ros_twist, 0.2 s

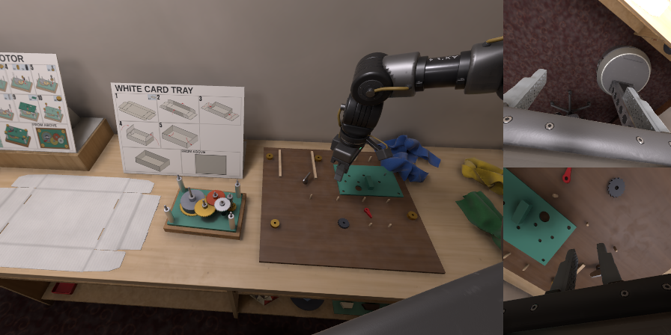R 483 -402 123, -6 -3 -100, -56 83 1, 29. L 295 459 312, 0 0 -100, 0 -100 0, 110. Base. Head -17 48. Camera 125 -23 653, 64 -19 -75, -29 -96 0

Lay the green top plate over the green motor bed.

right_twist: {linear: {x: 0.019, y: -0.191, z: -0.048}, angular: {x: 0.03, y: -0.07, z: -1.27}}
right_gripper: {position: 0.029}
left_twist: {linear: {x: 0.000, y: 0.000, z: 0.000}, angular: {x: 0.00, y: 0.00, z: 0.00}}
left_gripper: {position: 0.110}
cmd_vel: {linear: {x: 0.000, y: 0.000}, angular: {z: 0.00}}
head: {pan: 0.00, tilt: 0.00}
